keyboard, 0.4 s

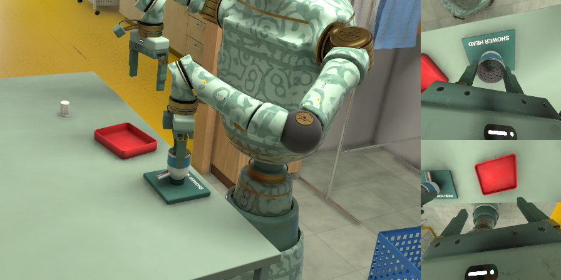R -114 518 1424, 0 100 -1, -67 0 74, 110. L -8 633 1220, 1 100 1, 14 0 -99, 55. Camera 722, 5 43 90, 99 -11 0

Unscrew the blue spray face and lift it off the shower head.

L> q46 x10
